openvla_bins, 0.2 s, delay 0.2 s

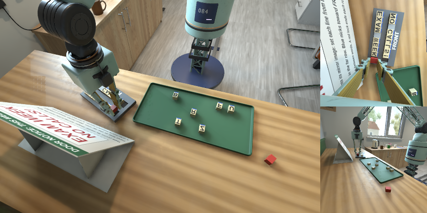R -184 2 640, 5 56 83, 63 -66 41, 27. Camera 592, -5 -56 -83

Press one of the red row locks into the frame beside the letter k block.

127 131 133 128 128 128 25
